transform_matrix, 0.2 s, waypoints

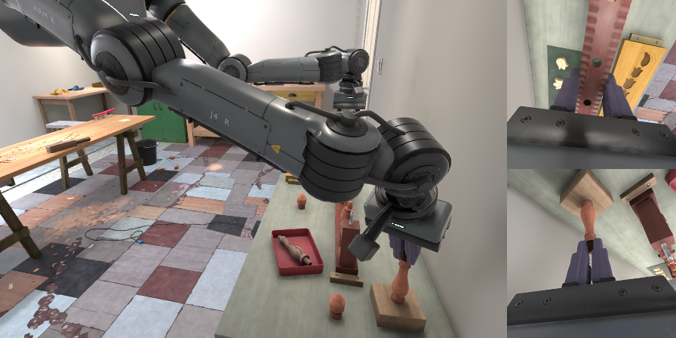R 706 -240 822, 24 41 -88, -86 50 0, 9. L 632 301 869, -1 0 -100, -100 0 1, 35. Base. Camera 570 -662 1123, -23 90 -38, 97 24 -3
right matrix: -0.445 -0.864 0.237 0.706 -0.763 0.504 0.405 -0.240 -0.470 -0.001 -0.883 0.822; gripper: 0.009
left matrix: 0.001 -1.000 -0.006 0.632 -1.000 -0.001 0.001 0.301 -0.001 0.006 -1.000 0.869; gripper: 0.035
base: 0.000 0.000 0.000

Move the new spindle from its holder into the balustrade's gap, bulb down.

right matrix: -0.439 -0.867 0.236 0.705 -0.767 0.499 0.404 -0.240 -0.468 -0.004 -0.884 0.822; gripper: 0.000
left matrix: -0.006 -1.000 -0.002 0.632 -1.000 0.006 -0.004 0.301 0.004 0.002 -1.000 0.870; gripper: 0.001
